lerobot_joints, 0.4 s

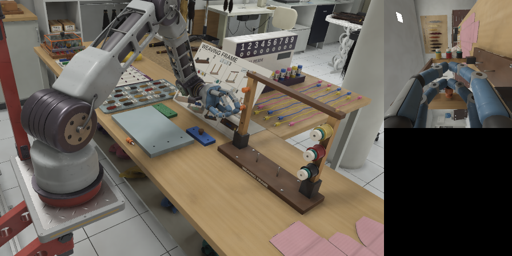R joints -22 53 98 -71 101 -27, 804 -30 186, 0 -100 1, 0 -1 -100, 0, tips 19 -5 147, 18 7 147, -18 5 147, -18 -8 147. Torso joints 440. Base. Camera 119 -678 648, 54 67 -51, 81 -59 8
{"j1.pos": -22.5, "j2.pos": 53.0, "j3.pos": 98.3, "j4.pos": -70.6, "j5.pos": 101.2, "j6.pos": -26.9, "grip.pos": 0, "thumb_x.pos": 18.5, "thumb_y.pos": -5.0, "thumb_z.pos": 147.2, "index_x.pos": 18.4, "index_y.pos": 7.4, "index_z.pos": 147.5, "middle_x.pos": -18.4, "middle_y.pos": 5.0, "middle_z.pos": 147.2, "ring_x.pos": -18.4, "ring_y.pos": -7.9, "ring_z.pos": 146.7, "t1.pos": 439.9, "forward.pos": 0.0, "left.pos": 0.0, "turn_left.pos": 0.0}

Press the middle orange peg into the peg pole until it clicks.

{"j1.pos": -21.9, "j2.pos": 53.9, "j3.pos": 95.7, "j4.pos": -71.4, "j5.pos": 101.4, "j6.pos": -28.6, "grip.pos": 0, "thumb_x.pos": 18.5, "thumb_y.pos": -1.5, "thumb_z.pos": 145.7, "index_x.pos": 18.4, "index_y.pos": 1.1, "index_z.pos": 144.9, "middle_x.pos": -18.4, "middle_y.pos": -0.1, "middle_z.pos": 144.9, "ring_x.pos": -18.4, "ring_y.pos": -2.4, "ring_z.pos": 144.7, "t1.pos": 439.8, "forward.pos": 0.0, "left.pos": 0.1, "turn_left.pos": 0.0}
